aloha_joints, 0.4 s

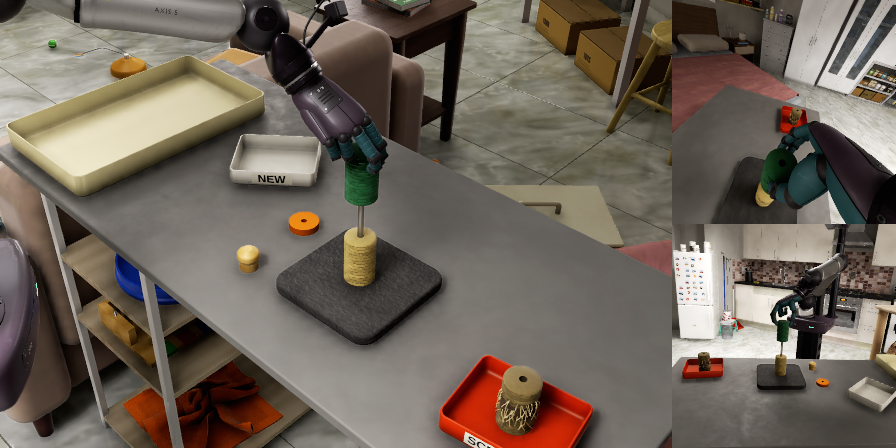R joints -62 43 -64 83 7 47 86, 645 122 263, 34 15 -93, 40 -92 0, 44, tips 16 17 124, 24 75 125, 7 76 125, -10 43 56, -22 42 51. Torso joints 657. Base. Camera 371 -842 889, 19 78 -60, 97 -24 0
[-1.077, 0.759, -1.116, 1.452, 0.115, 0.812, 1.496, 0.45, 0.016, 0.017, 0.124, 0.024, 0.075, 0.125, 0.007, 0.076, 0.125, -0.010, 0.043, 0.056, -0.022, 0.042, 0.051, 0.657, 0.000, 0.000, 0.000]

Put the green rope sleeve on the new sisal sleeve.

[-1.064, 0.848, -1.064, 1.536, 0.154, 0.673, 1.541, 0.30, 0.018, 0.044, 0.117, 0.023, 0.061, 0.122, 0.006, 0.062, 0.121, -0.011, 0.042, 0.056, -0.021, 0.041, 0.052, 0.657, 0.000, 0.000, 0.000]
